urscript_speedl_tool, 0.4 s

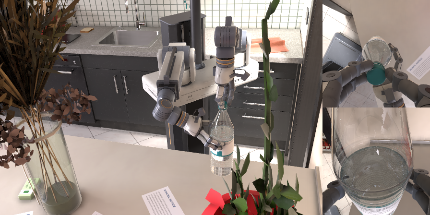R 160 753 984, 86 49 -16, -18 0 -98, 77, tips 0 -49 146, 12 46 146, -12 46 147. L 174 596 981, 0 100 0, -55 0 -84, 20, tips 0 21 145, 12 -12 146, -12 -20 146. Camera 918, -5 52 85, 100 9 0

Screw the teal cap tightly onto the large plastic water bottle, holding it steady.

speedl(in_tool([0.000, 0.000, 0.000, 0.00, 0.00, 0.00]), a=5) # right
rq_move(128) # right
set_thumb([0.000, 0.000, 0.000]) # right
set_index([0.000, 0.000, 0.000]) # right
set_middle([0.000, 0.000, 0.000]) # right
speedl(in_tool([-0.004, 0.005, 0.001, -0.01, -0.01, 1.64]), a=5) # left
rq_move(244) # left
set_thumb([0.000, 0.012, 0.007]) # left
set_index([0.000, -0.012, 0.005]) # left
set_middle([0.000, -0.007, 0.002]) # left
